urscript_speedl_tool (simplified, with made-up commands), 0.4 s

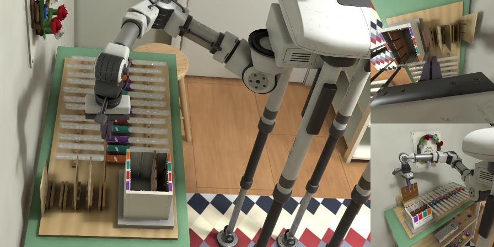R -70 1090 1077, 0 100 0, -99 0 -11, 2. Base. Camera 1366, 9 69 72, 99 -13 0

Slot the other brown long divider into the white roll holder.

speedl(in_tool([0.029, -0.197, 0.007, 0.00, -0.02, 0.11]), a=5)
rq_move(254)
set_base([0.000, 0.000, 0.000])
